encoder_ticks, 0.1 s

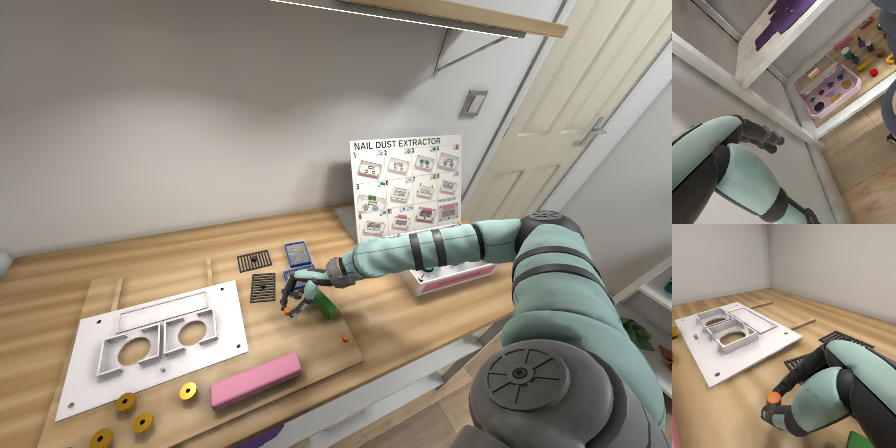R joints 44 86 -61 120 122 -17 13, 423 -192 844, -22 67 -70, 95 31 0, 3, tips 13 28 104, 13 50 105, 6 37 56. L joints -37 25 -17 81 39 9 -22, 70 331 469, 0 0 -100, -100 0 0, 81, tips 13 10 103, 18 -89 104, 3 -89 105. Torso joints 194. Base. Head -37 31. Camera 161 -55 1324, 58 -52 -63, -59 -80 11
2551,3025,1357,3414,3436,1854,2193,3,13,28,104,13,50,105,6,37,56,1628,2332,1854,2975,2494,2151,1798,81,13,10,103,18,-89,104,3,-89,105,194,0,0,2048,1627,2401

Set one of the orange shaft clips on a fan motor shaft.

2560,3011,1331,3408,3415,1871,2194,0,14,32,103,14,45,105,6,37,56,1630,2332,1852,2971,2494,2153,1798,81,13,10,103,18,-89,104,3,-89,105,195,0,0,2048,1628,2402
